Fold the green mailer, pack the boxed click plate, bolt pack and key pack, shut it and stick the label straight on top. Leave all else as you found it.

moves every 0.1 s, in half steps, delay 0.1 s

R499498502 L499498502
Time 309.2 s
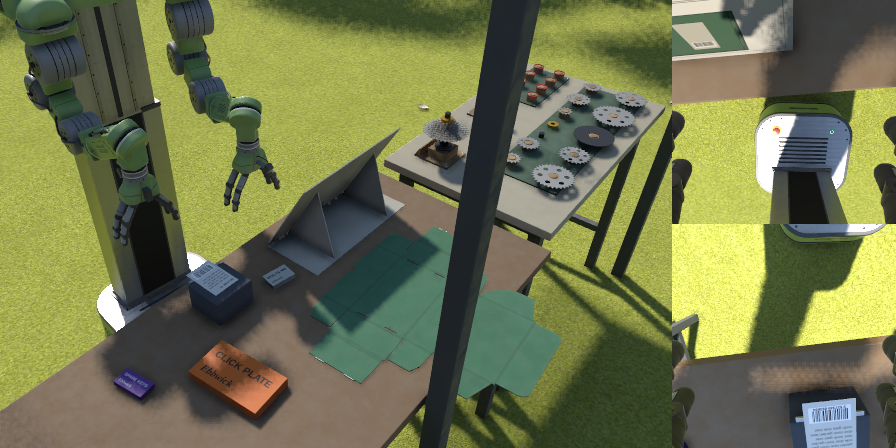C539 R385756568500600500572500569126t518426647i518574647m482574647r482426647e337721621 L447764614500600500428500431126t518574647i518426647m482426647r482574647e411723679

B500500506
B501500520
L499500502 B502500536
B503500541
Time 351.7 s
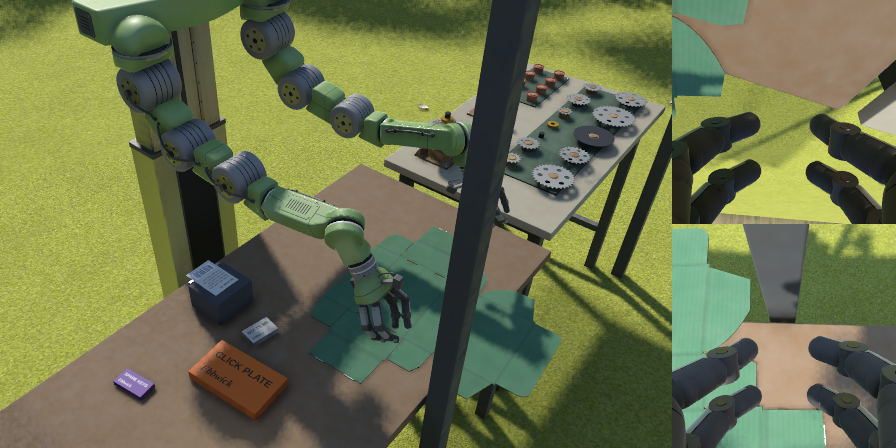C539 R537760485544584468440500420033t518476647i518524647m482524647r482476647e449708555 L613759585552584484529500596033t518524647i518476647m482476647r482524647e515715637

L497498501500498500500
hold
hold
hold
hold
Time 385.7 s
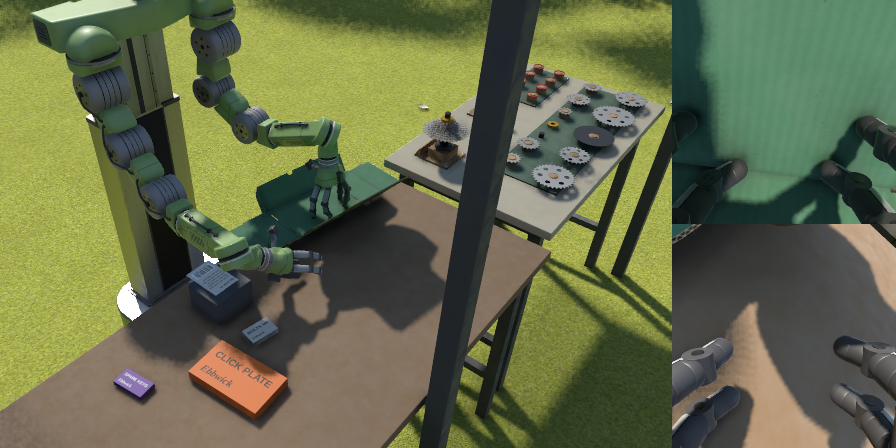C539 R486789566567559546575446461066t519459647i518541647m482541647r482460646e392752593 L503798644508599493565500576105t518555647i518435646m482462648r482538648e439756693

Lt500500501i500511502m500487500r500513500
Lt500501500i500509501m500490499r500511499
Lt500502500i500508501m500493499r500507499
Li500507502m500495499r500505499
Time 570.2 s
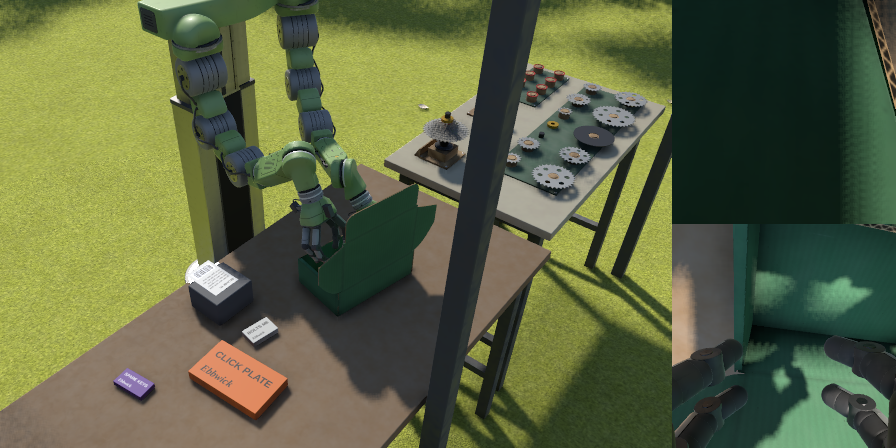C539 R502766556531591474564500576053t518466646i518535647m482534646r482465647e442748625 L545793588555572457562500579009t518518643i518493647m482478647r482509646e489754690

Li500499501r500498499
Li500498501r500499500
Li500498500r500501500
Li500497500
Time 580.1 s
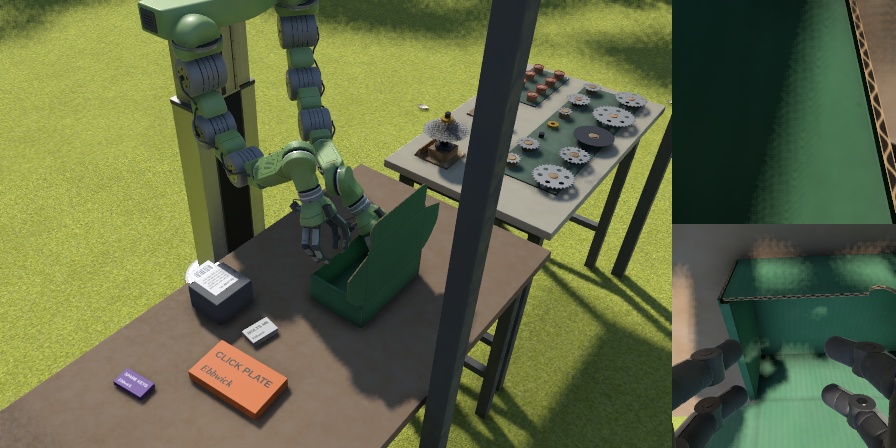C539 R502766556531591474564500576053t518466646i518535647m482534646r482465647e442748625 L547792586562572469545500589049t518533646i518468647m482468647r482532647e489748681

hold
hold
hold
L501474503507506511500t500501500i500499500m500499500r500502500
L501450503514514522500t500502500i500498500m500498500
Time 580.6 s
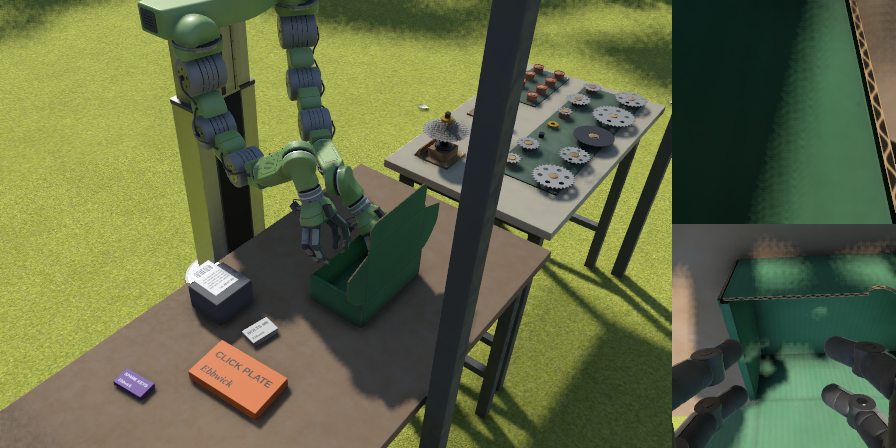C539 R502766556531591474564500576053t518466646i518535647m482534646r482465647e442748625 L547791587560574469546499589053t518534646i518466647m482466647r482534647e490747681

L500432500516520527500r500502500
L499438502518520527500t500502500i500498500m500498500r500502500
L500436500516520527500
L500438506516518527500
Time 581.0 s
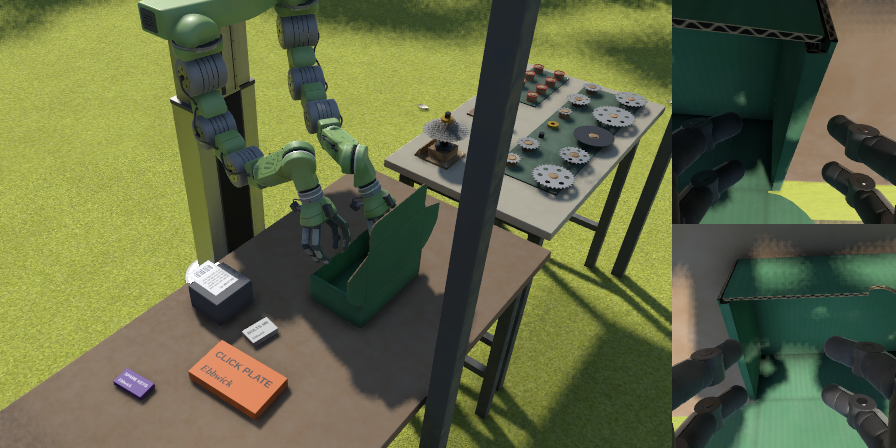C539 R502766556531591474564500576053t518466646i518535647m482534646r482465647e442748625 L547780586544585471557499582056t518536646i518464647m482464647r482536647e494738678

L504436539511514518500
L509434575504510508500
L510438603497506501500
L513434612496502499500
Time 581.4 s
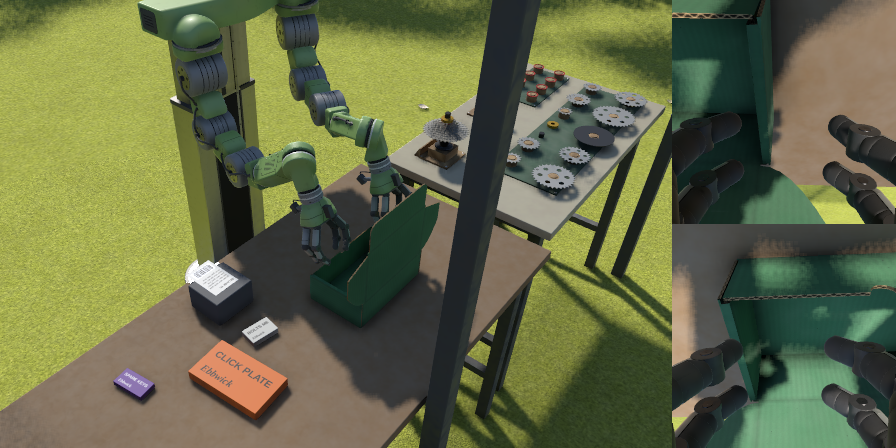C539 R502766556531591474564500576053t518466646i518535647m482534646r482465647e442748625 L548766598532590471565501576057t518537646i518464647m482464647r482536647e499734684

L514438615496502499500
L515440611497502497500
L519444612497502497500
L522448615495502496500
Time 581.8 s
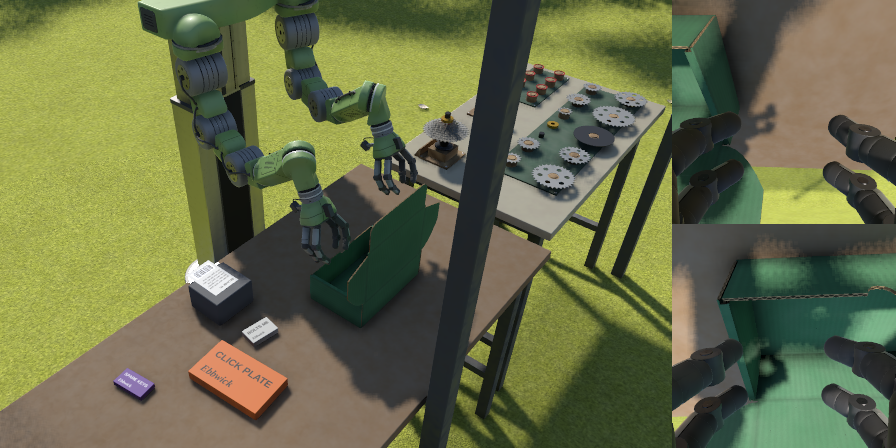C539 R502766556531591474564500577053t518466646i518535647m482534646r482465647e442748625 L550755618533589468566502575057t518537646i518464647m482464647r482536647e498738695

L527456621493504496500
L529466613493504496500
L521478577
L508492532500500500500
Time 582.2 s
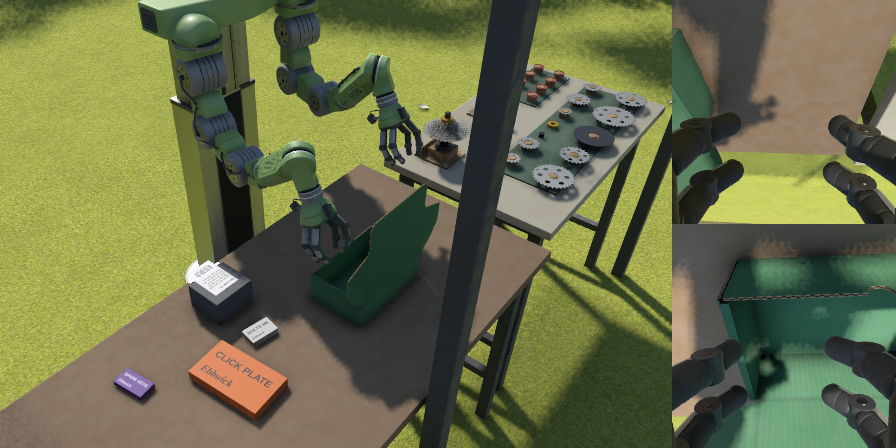C539 R502766556531591474564500577053t518466646i518535647m482534646r482465647e442748625 L556746641535586462569504572057t518537646i518464647m482464647r482537647e497741712

hold
hold
hold
hold
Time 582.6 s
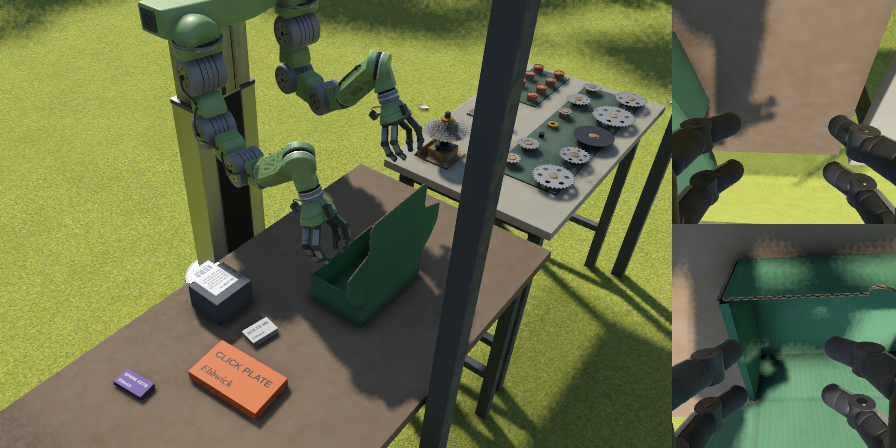C539 R502766556531591474564500576053t518466646i518535647m482534646r482465647e442748625 L556746641535586462569504573057t518537646i518464647m482464647r482537647e497741712

L499498504 B500496500
B501485500
Le506510496 B502470500
B503456500
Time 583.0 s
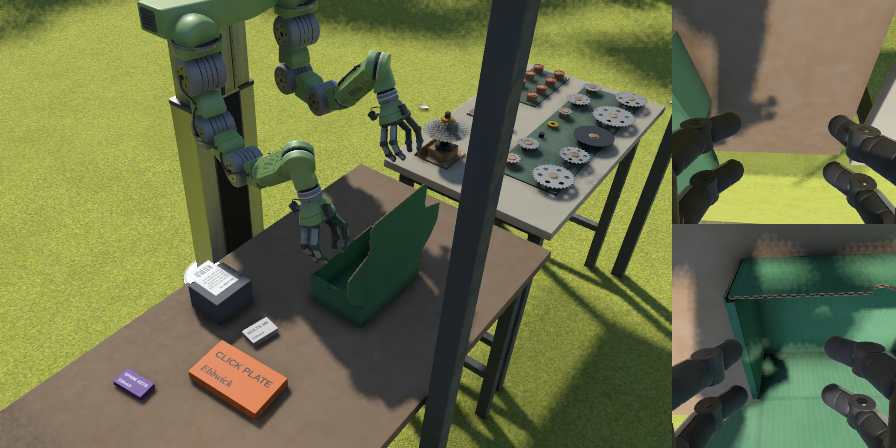C539 R501766554530591473564501576053t518466646i518535647m482534646r482466647e441748624 L555746640534586462569505573057t518537646i518464647m482464647r482537647e496741711

L489498488501500498500 B503449499
B503448499
B502455499
B502467500
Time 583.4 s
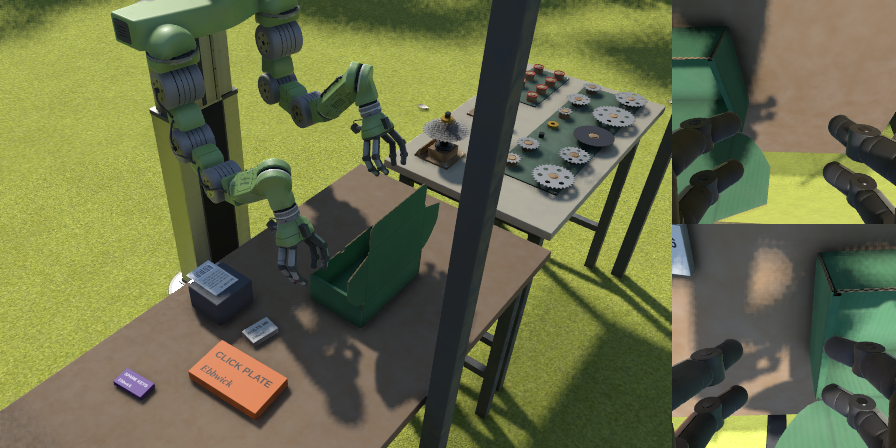C539 R487767535531591474565500576053t518466646i518535647m482534646r482466647e429748608 L541746621535586462569504573057t518537646i518464647m482464647r482537647e485742694

B501483500
B505492500
B515491500
B529482500
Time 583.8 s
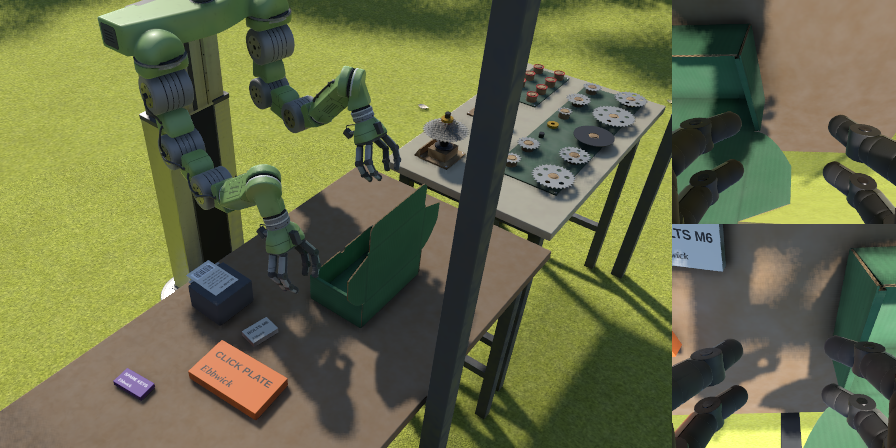C539 R484766531531591473565500576053t518466646i518535647m482534646r482466647e424748600 L538746616535586462569504573057t518537646i518464647m482464647r482537647e479742687

B539472500
B544468500
B543468500
B536474500
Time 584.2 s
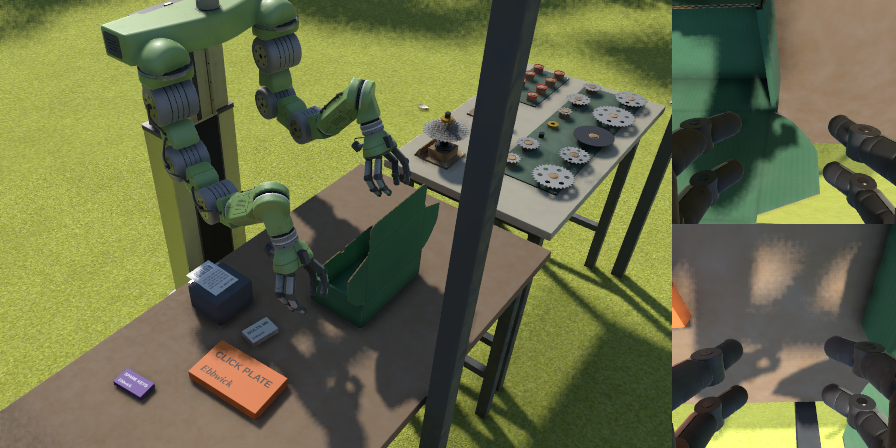C539 R489767510531592474565500576053t518466646i518535647m482534646r482466647e429748583 L543746596535586462569504573057t518537646i518464647m482464647r482537647e484742670

B523483500
B509494500
hold
hold
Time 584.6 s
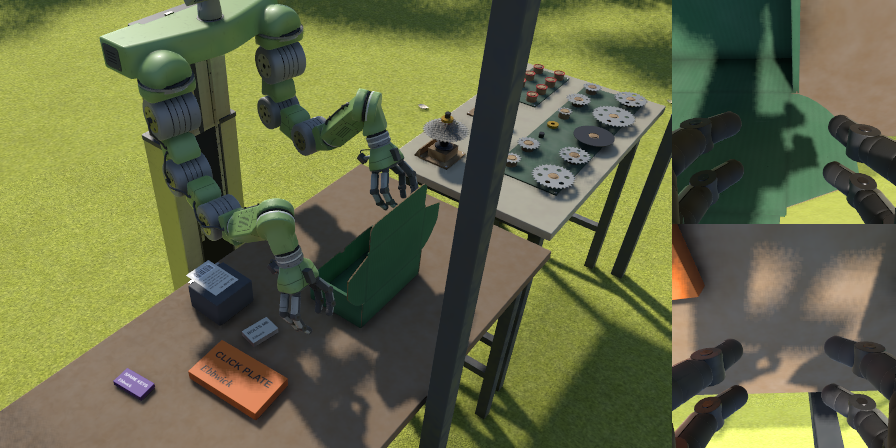C539 R492766501531591474565500576053t518466646i518535647m482534646r482466647e432748571 L546746587535586462569504573057t518537646i518464647m482464647r482537647e487742658

hold
hold
hold
hold
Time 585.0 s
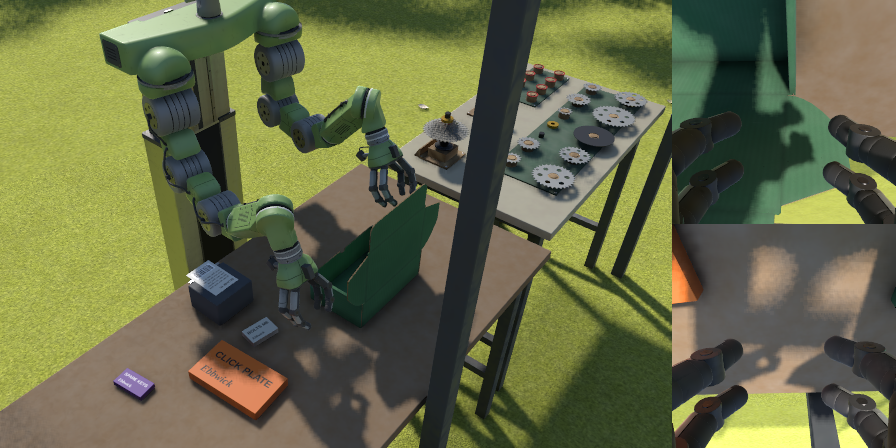C539 R492767501531592474565500576053t518466646i518535647m482534646r482466647e432748571 L546746587535586462569504573057t518537646i518464647m482464647r482537647e487742658

hold
hold
hold
R497498501500504500500t500499500r500499500
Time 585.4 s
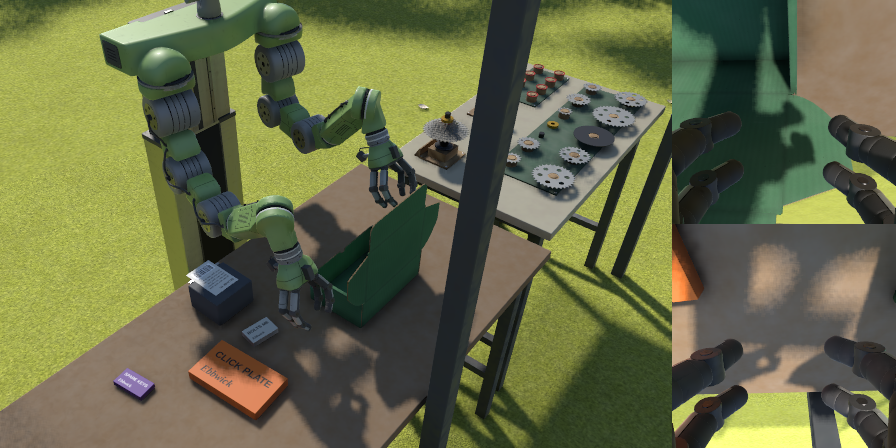C539 R492766502531591474565500576053t518466646i518535647m482534646r482466647e432748571 L545746587535586462569504573057t518537646i518464647m482464647r482537647e487742658

R491502495506524502500t500497500i500502500m500503500r500497500
R482504492509544503500i500503500
R476504490511556504500t500495500i500505500m500505500r500495500
R473502491511558506500t500498500i500503500m500503500r500497500
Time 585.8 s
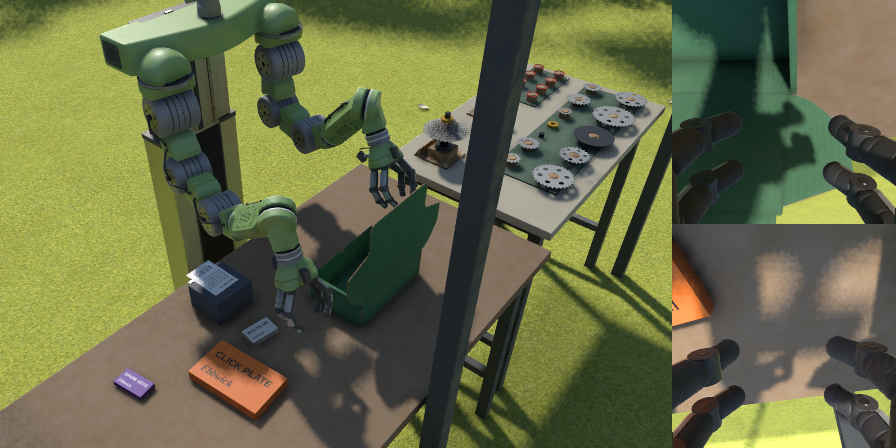C539 R489767500524593472579498561057t518463646i518537647m482537646r482463647e433747571 L546746587535586462569504573057t518537646i518464647m482464647r482537647e487742658

R474502489511558506500t500495500i500505500m500505500r500495500
R474504489511558504500t500498500i500503500m500503500r500497500
R475504487511558504500t500494500i500506500m500506500r500494500
R475504487511558504500t500498500i500503500m500503500r500498500
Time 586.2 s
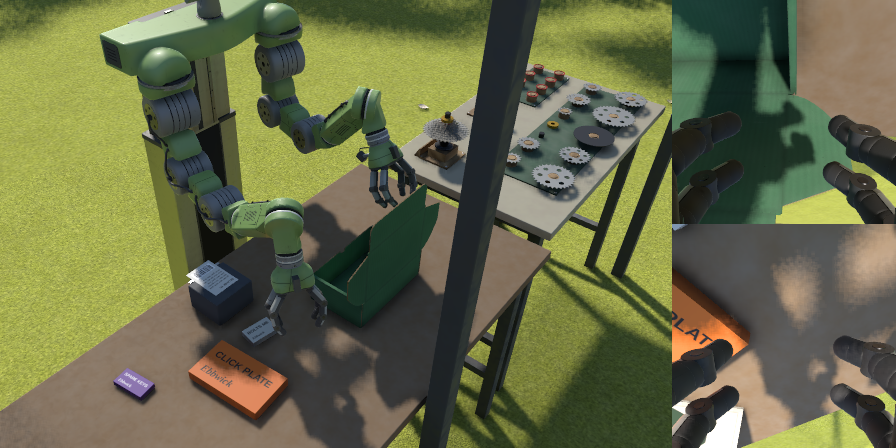C539 R484768498509596473597497524066t518459646i518541647m482541646r482459647e434742569 L546746587535586462569504573057t518537646i518464647m482464647r482537647e487742658

R475504487511558504500t500494500i500506500m500506500r500494500
R472504488511558504500t500498500i500502500m500502500r500498500
R472502488511558499500t500493500i500507500m500507500r500493500
R472502488510558495500t500498500i500502500m500502500r500498500
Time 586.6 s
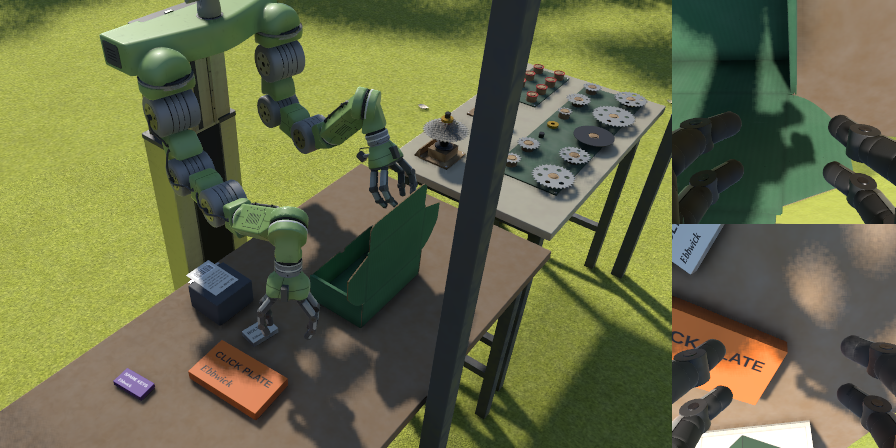C539 R478769495497598480598500482076t518454646i518546647m482546646r482454647e436735566 L546746587535586462569504573057t518537646i518464647m482464647r482537647e487742658

R472504488509558492500t500493500i500507500m500507500r500493500
R472504488509558492500t500498500i500502500m500502500r500498500e493482478
R473502487509558492500t500493500i500507500m500507500r500493500
R473504487509558492500t500499500i500502499m500502500r500498499
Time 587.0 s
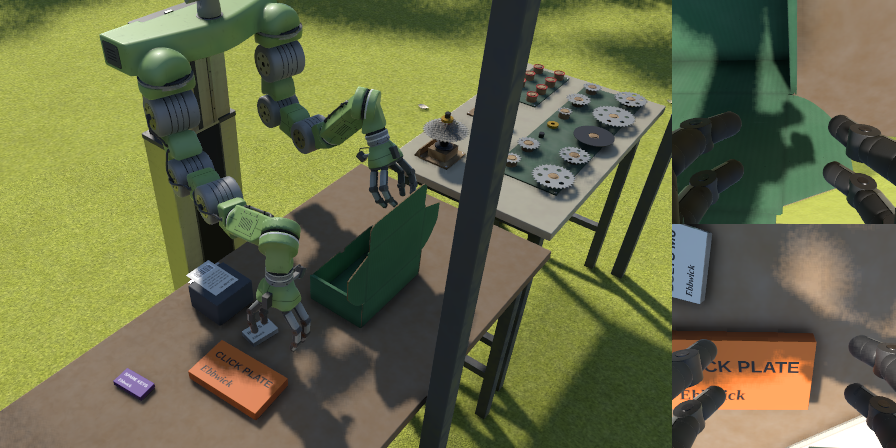C539 R472771492495599490579498439088t518448646i518552647m482552646r482448647e434729560 L546746587535586462569504573057t518537646i518464647m482464647r482537647e487742658

R473504487510556491500t500494500i500506499m500506500r500494499
R472504488510556491500t500499500i500501500m500501500r500499500
R470502488507558492500t500494500i500506500m500506500r500494500
R472504490507558492500t501500500i500501500m500501500r500499500
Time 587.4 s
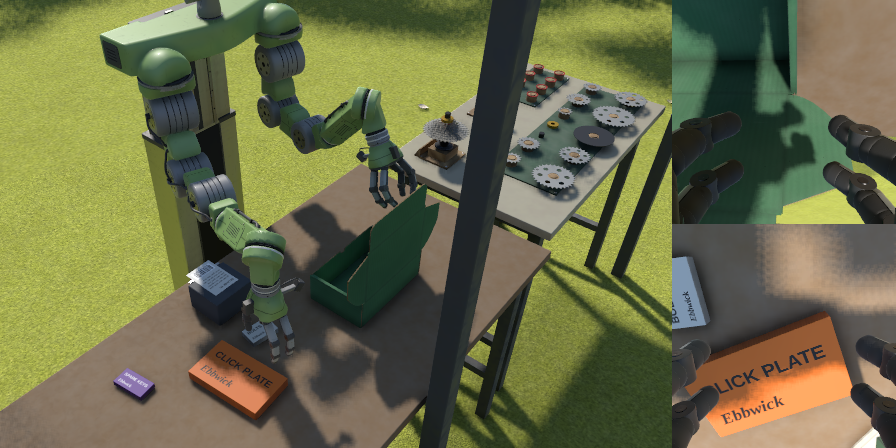C539 R467772489499600498553499415096t518444647i518556646m482555647r482444647e431725557 L546746587535586462569504573057t518537646i518464647m482464647r482537647e487742658

R472504490504558489500t500495500i500506500m500506500r500494500
R470504488500558487500t500499500i500501500m500501500r500499500
R470504488498556487500t500494500i500506500m500506500r500494500
R470504490498556489500t500499500i500501500m500501500r500499500
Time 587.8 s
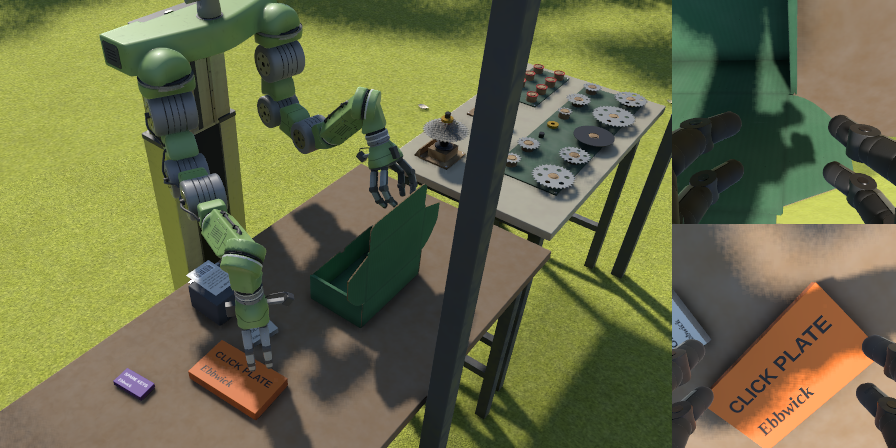C539 R460773486507600499509498400105t518439647i518560647m482560647r482440647e425724557 L546746587535586462569504573057t518537646i518464647m482464647r482537647e487742658

R472504490498558489500t500494500i500506500m500507500r500494500
R472504490498558487500t500499500i500501500m500501500r500499500
R472504490498558487500t500494500i500506500m500506500r500493500
R472506490499556489500t500499500i500501500m500501500r500498500
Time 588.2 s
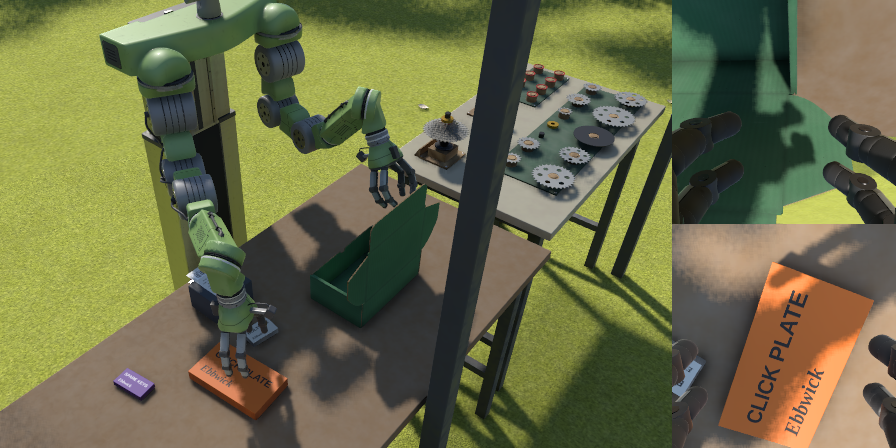C539 R455775483514599493467498406114t519435647i518565647m482565647r482435647e420726559 L546746587535586462569504573057t518537646i518464647m482464647r482537647e487742658

R475520494499546491500t500494500i500507500m500506500r500494500
R477538499498534493500t500493500i500507500m500507500r500493500
R482560504499518496500r500494500
R485572508i500503500
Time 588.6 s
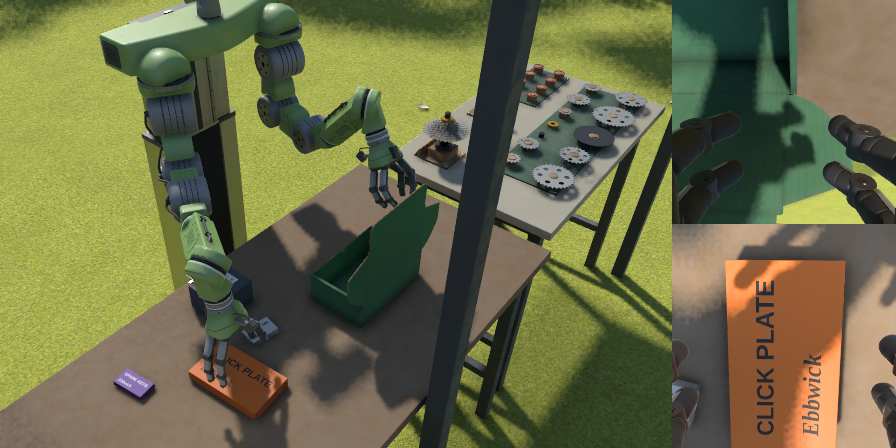C539 R450782482517598489444500417126t519426647i518573646m482573647r482426647e416731562 L546746587535586462569504573057t518537646i518464647m482464647r482537647e487742658

R492552510
R496518505498500499500
hold
R499498504
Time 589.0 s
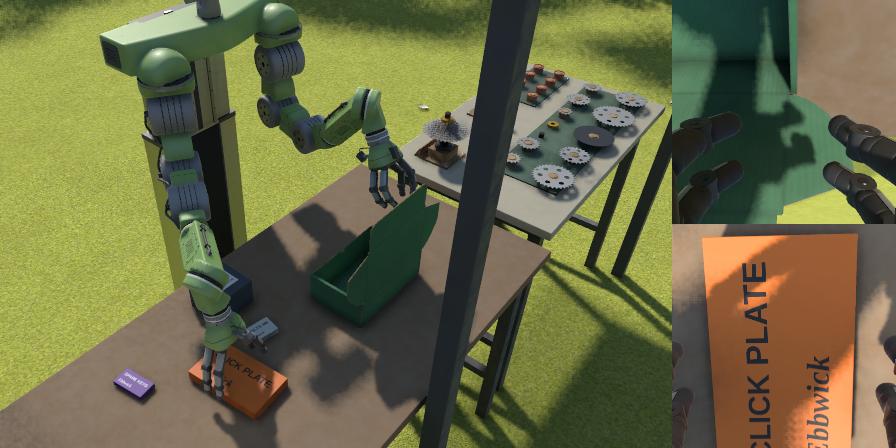C539 R449789482518598488444500417126t519426647i518574646m482574647r482426647e416734563 L546746587535586462569504573057t518537646i518464647m482464647r482537647e487742657

R501502504t500501500i500498500m500499500r500501500
R503518505t500505502i500492503m500493503r500507503
R504534508t500502500i500498500m500498500r500502500
R502540507t500502501i500497501m500497501r500503501
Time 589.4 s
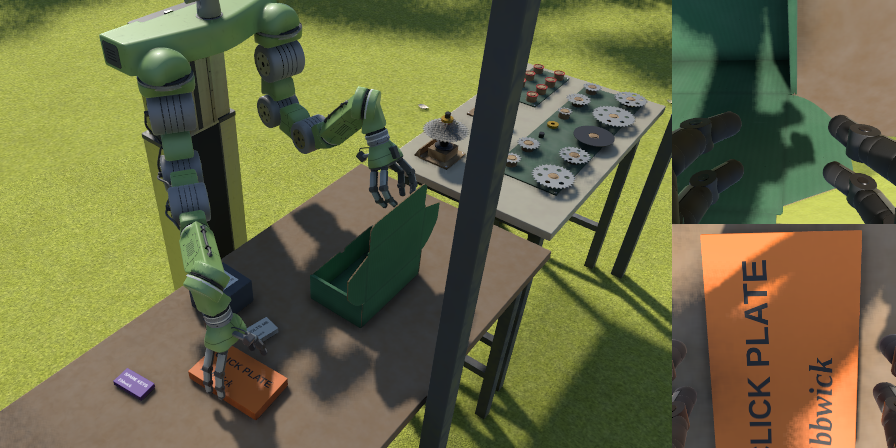C539 R449792483517598489444500417126t519428648i518570648m482571648r482429648e416735564 L546746587535586462569504573057t518537646i518464647m482464647r482537647e487742658

R501532504t500506502i500490503m500490503r500509503
R499518502t500500499i500499500m500501500r500499500
R499504502t500505501i500493502m500493502r500507502
Rt500509502i500486503m500485503r500514503
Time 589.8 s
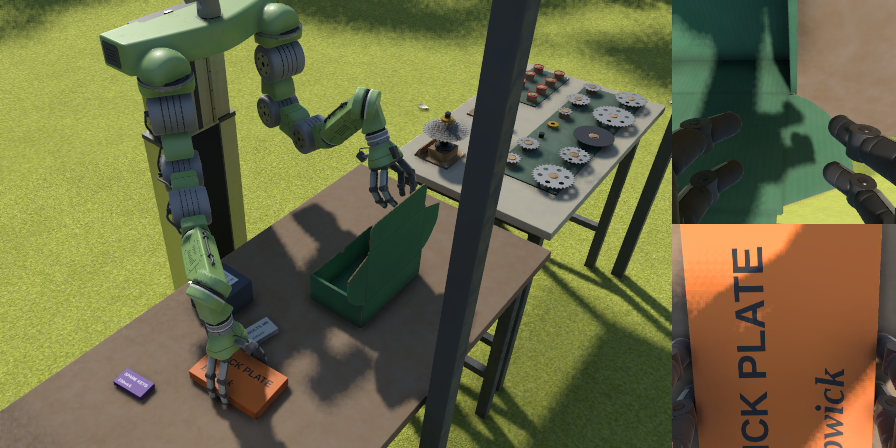C539 R450798483518598488444500417119t519431648i518566649m482567649r482433649e416738564 L546746587535586462569504573057t518537646i518464647m482464647r482537647e487742658

Rt500510502i500485502m500484502r500516502
Rt500509501i500484502m500484502r500516502
Rt500510501i500482502m500483502r500518502
Rt500509502
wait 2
R499454502
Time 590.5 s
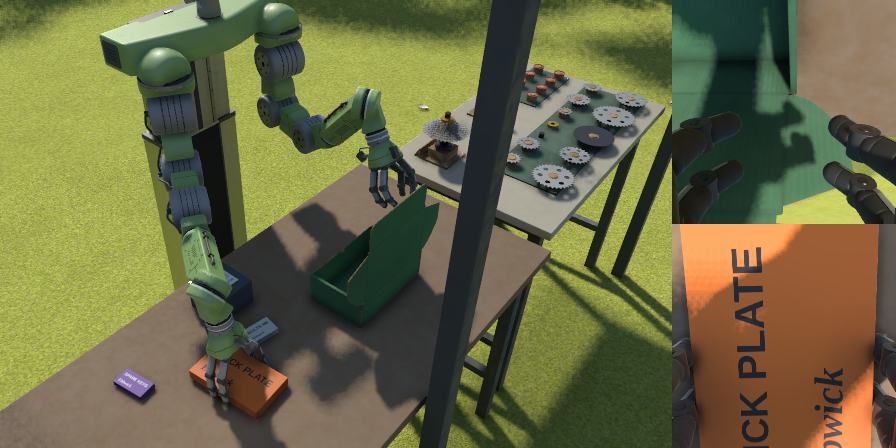C539 R450797483517598488444500417109t519437649i518562649m482562649r482437649e416738564 L546746587535586462569504573057t518537646i518464647m482464647r482537647e487742657

R501410504
R506386508498496499500
R512404521500490500500
R524434540500478500500
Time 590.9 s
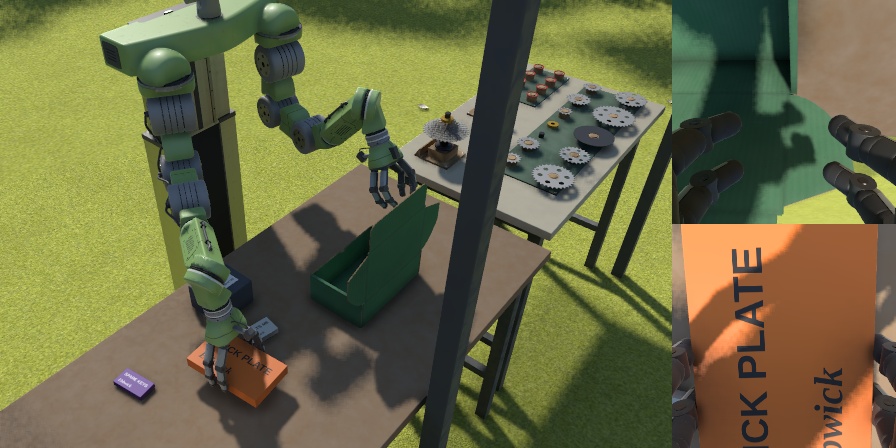C539 R450784484518598488444500417109t519437649i518562649m482562649r482438649e416732565 L546746587535586462569504573057t518537646i518464647m482464647r482537647e487742658

R538466557500466500500
R545484566500460500500
R547484569500460500500
R545484568502460501500
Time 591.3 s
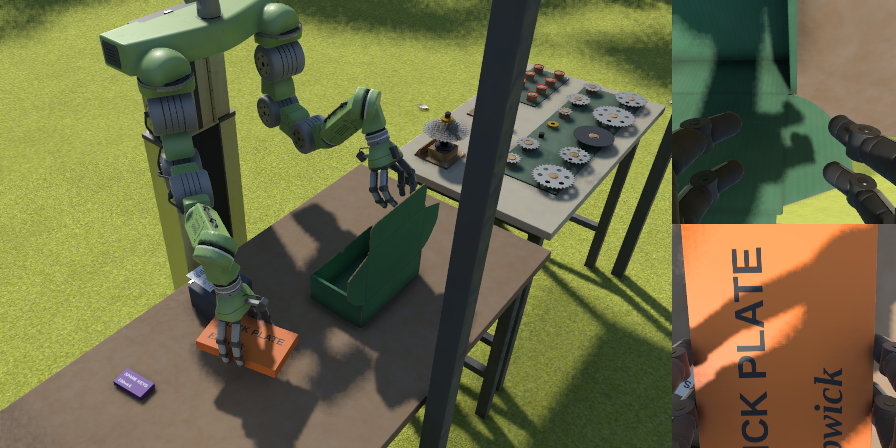C539 R458776495520598492466500406109t519437649i518562649m482562649r482438649e417729572 L546746587535586462569504573057t518537646i518464647m482464647r482537647e487742657

R545484568502460501500
R547486569500460500500
R547486569501460498500
R547488569501460498500
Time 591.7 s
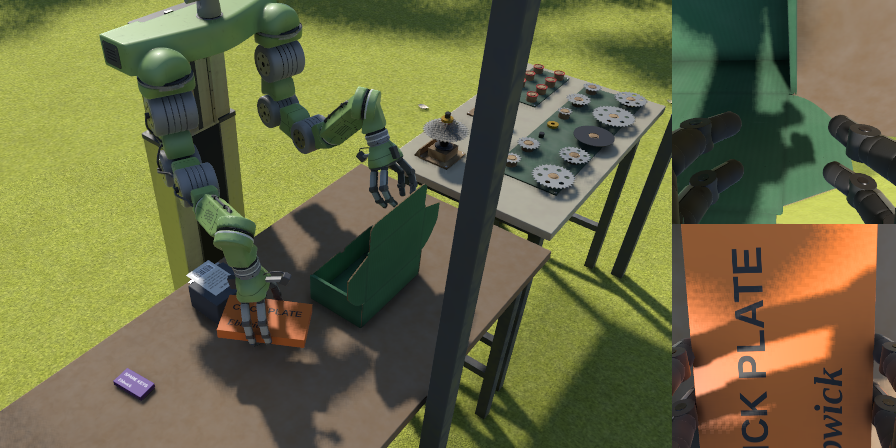C539 R466774507520598497490499401109t519437649i518562649m482562649r482438649e419729576 L546746587535586462569504573057t518537646i518464647m482464647r482537647e487742657

R547488569500460500500
R548492565502460501500
R550496563502460501500
R550498563500460500500
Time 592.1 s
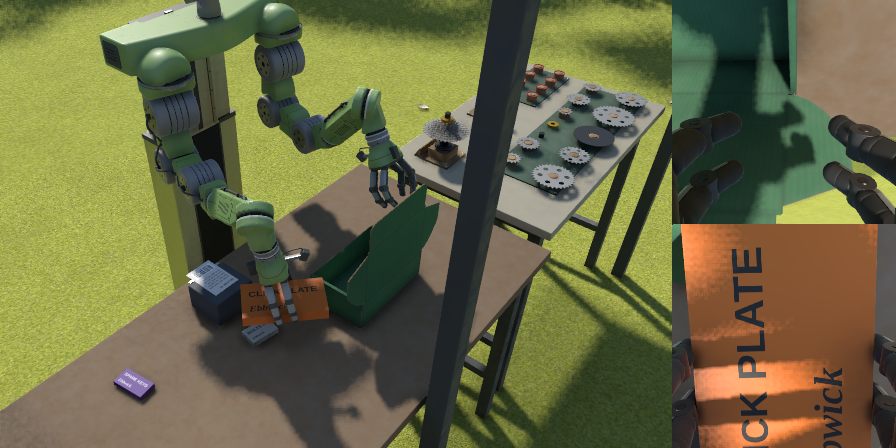C539 R477772523520598504522500402109t519437649i518562649m482562649r482438649e422731582 L546746587535586462569504573057t518537646i518464647m482464647r482537647e487742657

R550498563501460498500
R550496565503460499500
R550496563502462501500
R550498563500462500500
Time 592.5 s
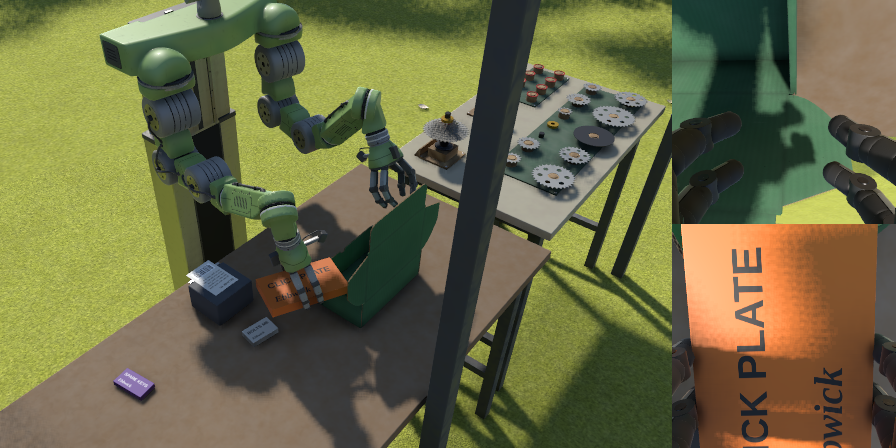C539 R486772534519598509546500411109t519437649i518562649m482562649r482438649e425731584 L546746587535586462569504573057t518537646i518464647m482464647r482537647e487742657

R552498564501460498500
R552496564501460498500
R551496562500464500500
R558498553500474500500
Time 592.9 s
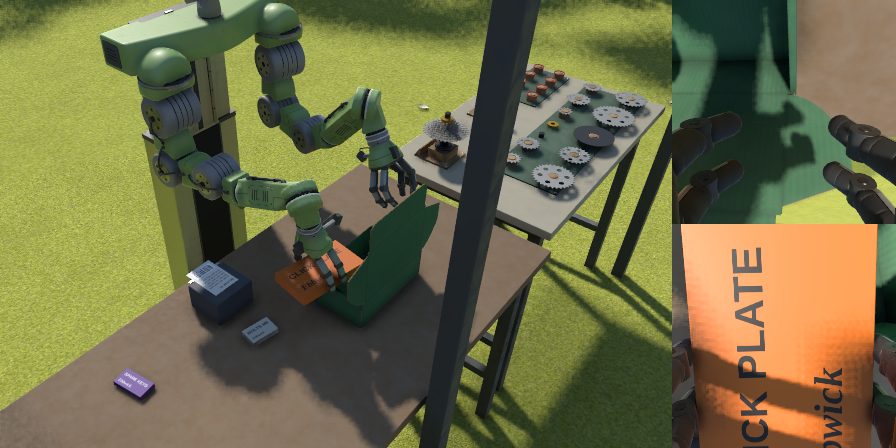C539 R497772547515598514569500427109t519437649i518562649m482562649r482438649e431730587 L546746587535586462569504573057t518537646i518464647m482464647r482537647e487742657

R567498544500486500500
R574498538
R579496535
R579496535
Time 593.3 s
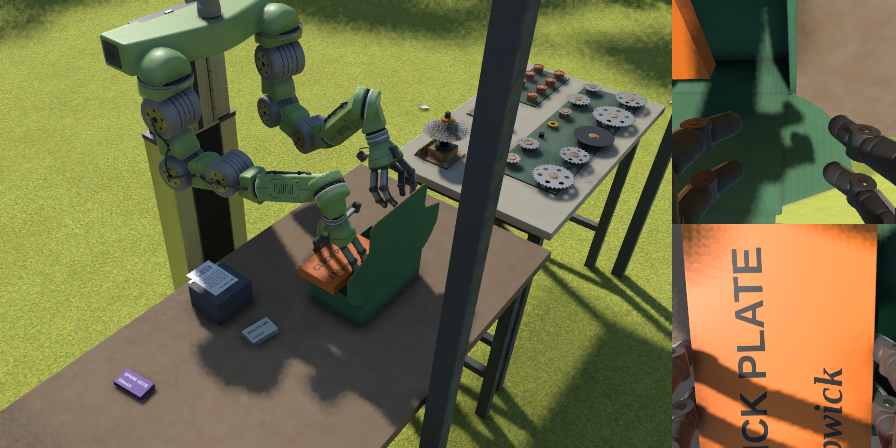C539 R513772558512598516578501437109t519437649i518562649m482562649r482438649e442727587 L546746587535586462569504573057t518537646i518464647m482464647r482537647e487742657

R571496533
R545496522
hold
hold
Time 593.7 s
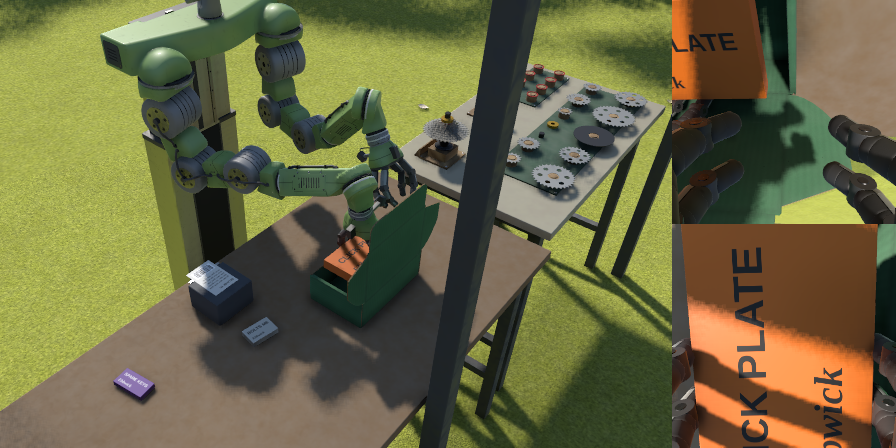C539 R525772563512598516578501437109t519437649i518562649m482562649r482438649e450725587 L546746587535586462569504573057t518537646i518464647m482464647r482537647e487742658

hold
R498498499501500498500
hold
R500504500
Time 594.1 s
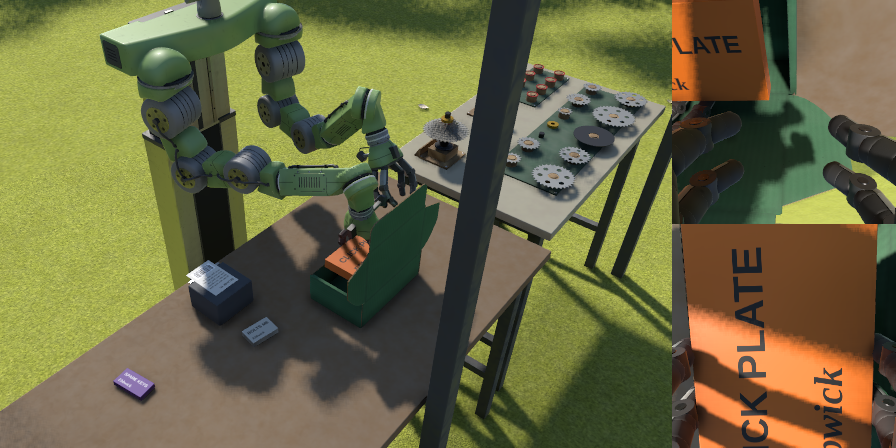C539 R525772563513598516577500437109t519437649i518562649m482562649r482438649e449725587 L546746587535586462569504573057t518537646i518464647m482464647r482537647e487742658

R503512497
R504528495
R503544497
R500558500
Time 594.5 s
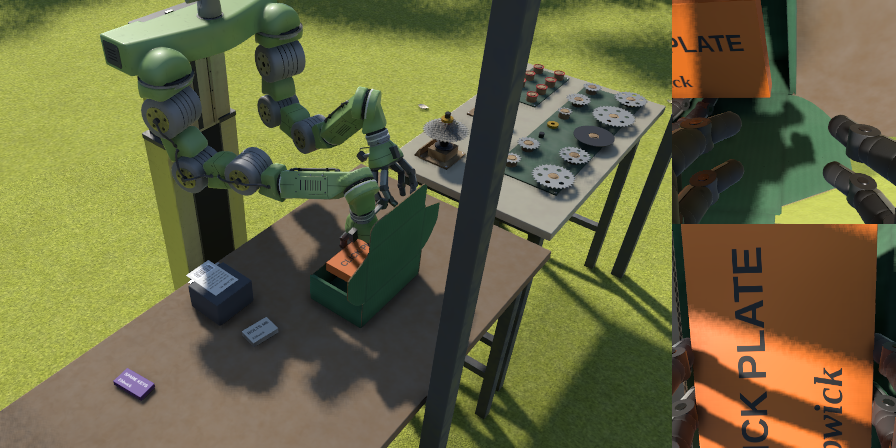C539 R526776562513598516577500437109t519437649i518562649m482562649r482438649e450728587 L546746587535586462569504573057t518537646i518464647m482464647r482537647e487742658

R497562501
R497560501
R497558501
R497548501
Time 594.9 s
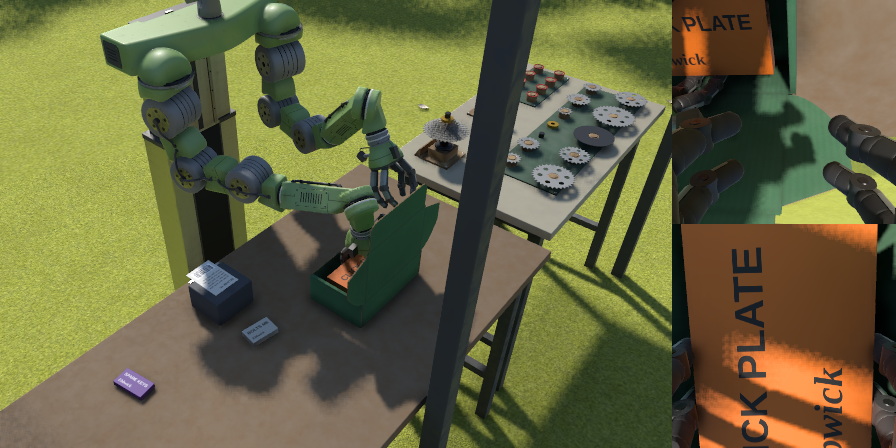C539 R526788562513598516577500437109t519437649i518562649m482562649r482438649e450733587 L546746587535586462569504573057t518537646i518464647m482464647r482537647e487742658

R497536501
R497522501
hold
R497500501
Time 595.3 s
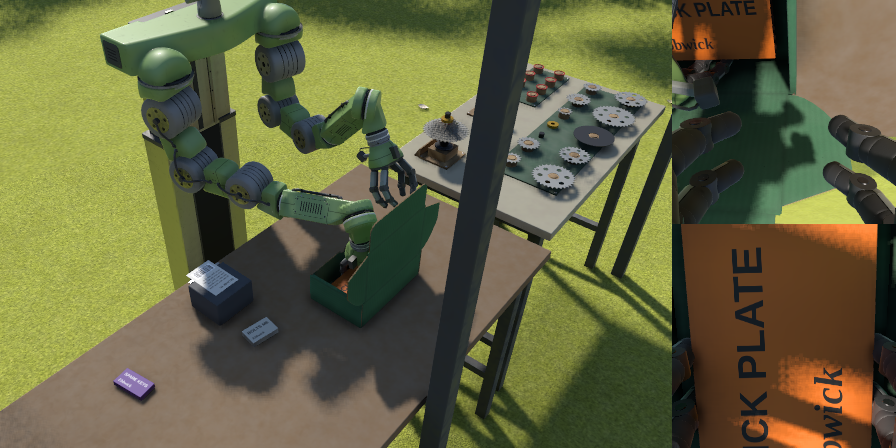C539 R526796562513598516577500437109t519437649i518562649m482562649r482438649e449737587 L546746587535586462569504573057t518537646i518464647m482464647r482537647e487742658

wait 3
R499498502t500506501i500488502m500488502r500513502
Rt500502501i500496501m500496501r500504501
Rt500499500i500501500m500501500r500499500
Rt500499500i500501500m500501500r500499500
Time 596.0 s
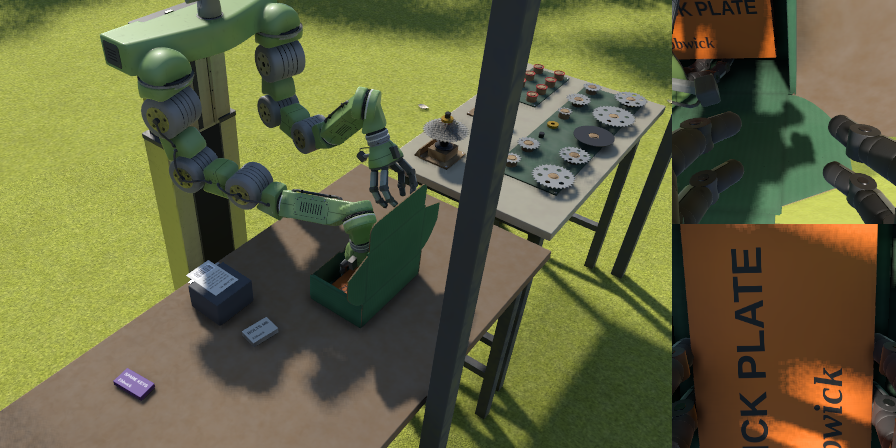C539 R526797562513598516577500437111t519435649i518562649m482563649r482436649e449738587 L546746587535586462569504573057t518537646i518464647m482464647r482537647e487742658

Ri500501500m500501500
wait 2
Ri500499501m500499501
Rr500501501
Ri500498501
R498498499m500498501
hold
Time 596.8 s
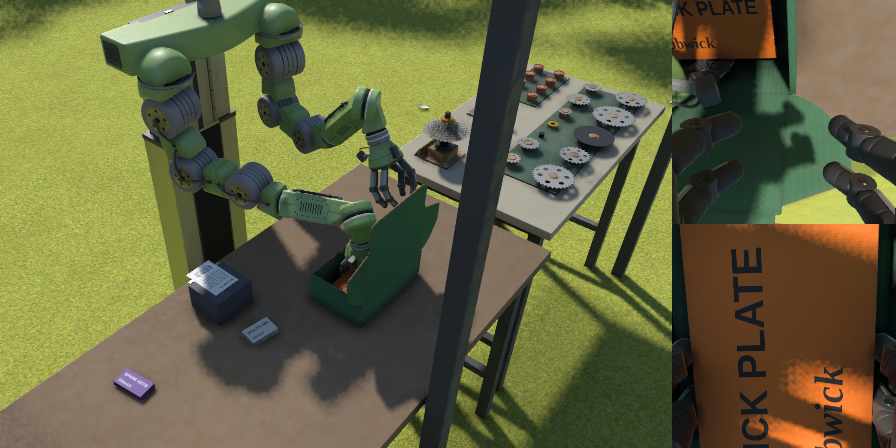C539 R527796562513598516577500437114t519434649i518565650m482565650r482434649e449738587 L546746587535586462569504573057t518537646i518464647m482464647r482537647e487742658

hold
R497498501t500501501i500498500m500498500r500502501
Rt500499501i500499501m500500501r500501501
Ri500500501
Rt500499500
Rm500499500
R497500501t500497498i500505498m500504498r500496498
Rt500503500i500496500m500495500r500505501
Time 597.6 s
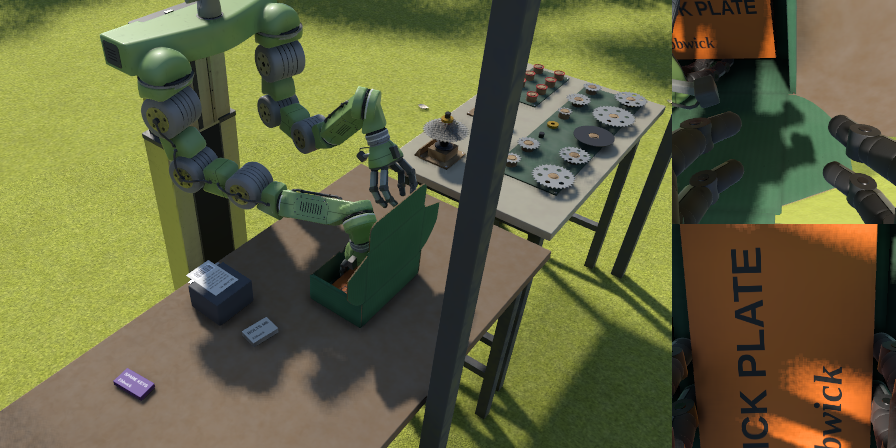C539 R526796562513598516577500437118t519432649i518566650m482567650r482433650e449738587 L546746587535586462569504573057t518537646i518464647m482464647r482537647e487742658

Rt500510502i500486503m500485503r500515503
Rt500496498i500505497m500505497r500495497
Rt500493497i500509496m500509496r500492496
Rt500492496i500510495m500510495r500491495
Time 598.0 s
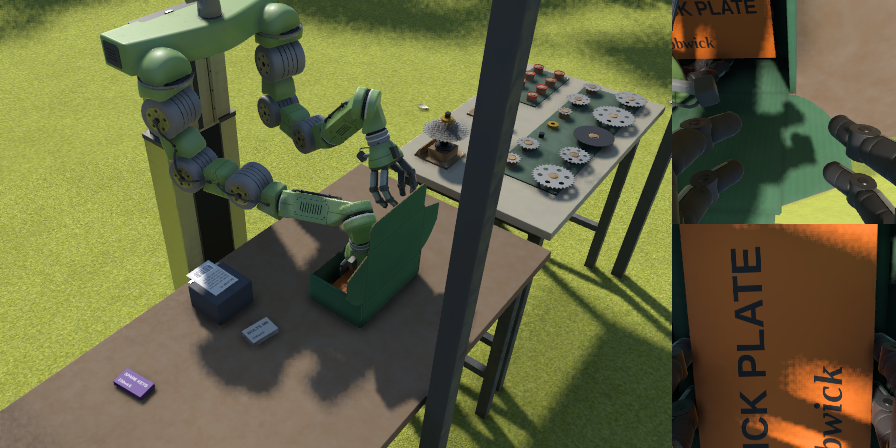C539 R526796562513598516577500437117t519433648i518565649m482566649r482434649e449738587 L546746587535586462569504573057t518537646i518464647m482464647r482537647e487742658

Rt500497499i500505498m500505498r500496498
Rr500499500
R497484501t500501501 L509508524t500501500i500498500m500498500r500501500
R497460503r500501501 L529526565499498497500
